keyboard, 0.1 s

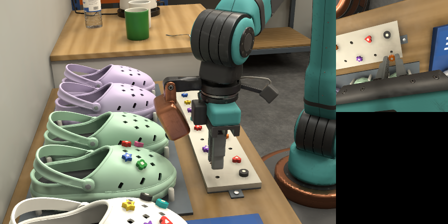R 74 397 662, -3 100 0, 13 0 -99, 17. Camera 446, -1 41 91, 100 3 0

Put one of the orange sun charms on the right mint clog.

> a19 r13 s3 j4 x16
